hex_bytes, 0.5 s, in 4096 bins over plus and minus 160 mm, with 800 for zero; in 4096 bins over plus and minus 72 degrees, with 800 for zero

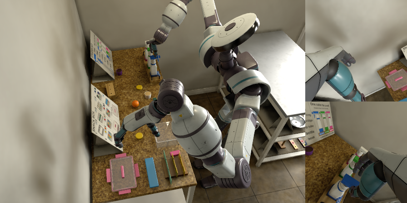R -19 1145 1596, 1 100 1, -28 0 96, 41, tips 21 27 153, 33 89 154, 9 89 154. L -75 764 530, 0 100 0, 98 0 21, 119, tips 21 14 152, 30 -130 154, 6 -130 154. Base. Camera 1398, -2 73 68, 100 3 0

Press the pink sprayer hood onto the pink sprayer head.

7FF7FF74E7FE80E800A708008008008008008008008008007FF82772E80E800800000800800800800800800800800800800800800
